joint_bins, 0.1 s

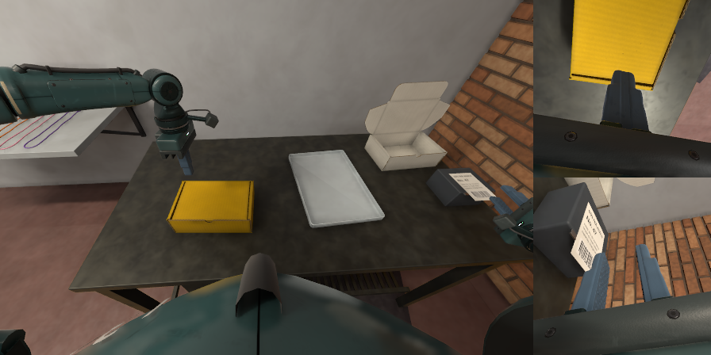R joints -38 49 32 95 100 1 -132, 416 -631 144, 94 -30 -14, 13 -5 99, 29. L joints 105 36 -113 87 107 -81 -45, 495 196 183, -11 1 -99, -99 3 11, 0. Torso joints 351. Base. Head -2 46. Camera 110 -3 550, 69 -2 -72, -3 -100 0

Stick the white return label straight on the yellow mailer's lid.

128 128 128 128 128 128 128 67 128 128 128 128 128 128 128 0 128 128 120 128 128 128
